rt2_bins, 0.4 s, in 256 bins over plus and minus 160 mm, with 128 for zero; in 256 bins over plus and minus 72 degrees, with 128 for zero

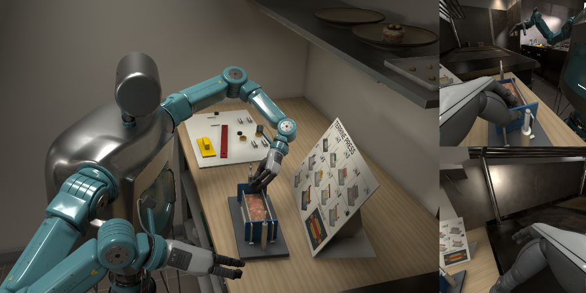R 420 -302 270, 20 74 -65, 97 -26 0, 96, tips 15 -12 123, 24 105 124, 6 106 125. L 395 202 111, -57 -30 -77, -43 90 -3, 0, tips 15 -39 124, 24 -53 126, 7 -53 125. Base. Camera 616 -894 893, -26 83 -50, 96 29 0

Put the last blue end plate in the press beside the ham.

0 128 128 128 128 128 128 0 128 128 128 128 128 128 128 128 128 129 128 119 128 128 128 255 128 128 128 128 128 128 128 128 128 128 128 128
